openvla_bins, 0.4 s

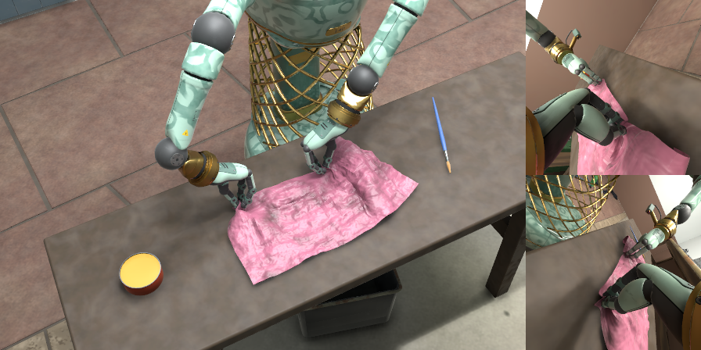R -44 50 1219, 18 75 64, 90 -39 21, 0, tips 12 31 105, 18 41 105, 3 41 106. L 113 -15 1259, 12 77 63, 90 -35 25, 0, tips 13 -26 103, 18 -37 104, 4 -35 104. Camera 1432, -7 -65 -76

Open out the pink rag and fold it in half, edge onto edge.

128 128 128 128 128 128 0 128 128 128 128 128 128 128 128 128 134 145 112 128 128 128 0 128 128 128 128 128 128 128 128 128
